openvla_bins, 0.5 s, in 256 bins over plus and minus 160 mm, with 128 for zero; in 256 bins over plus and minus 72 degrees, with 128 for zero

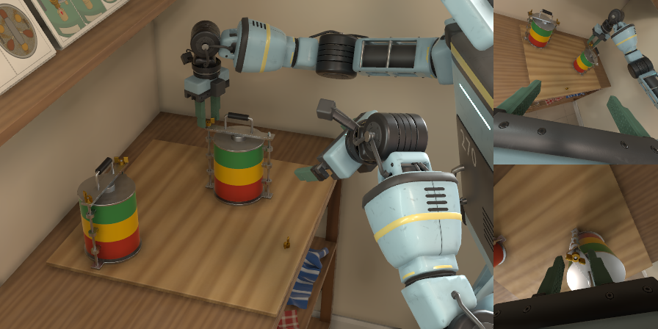R -94 -113 1822, 0 85 53, 63 -42 65, 39. L 133 -23 1247, -37 8 93, 68 -65 33, 110. Base. Camera 1074, 0 -85 -53

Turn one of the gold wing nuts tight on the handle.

128 128 128 128 42 74 91 128 128 128 128 128 128 255 128 128 128
